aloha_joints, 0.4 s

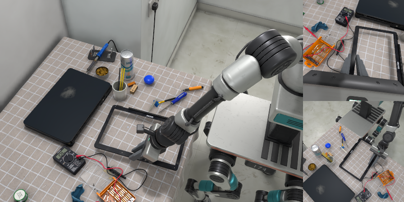R joints -58 59 -13 89 139 -16 87, 517 420 804, 50 4 -87, 7 -100 -1, 19. Torso joints 220. Camera 303 918 1854, 18 -58 -80, -94 -35 4
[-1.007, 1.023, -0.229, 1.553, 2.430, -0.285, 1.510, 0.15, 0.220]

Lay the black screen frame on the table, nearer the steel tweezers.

[-1.027, 1.123, -0.248, 1.473, 2.452, -0.310, 1.584, 0.11, 0.219]
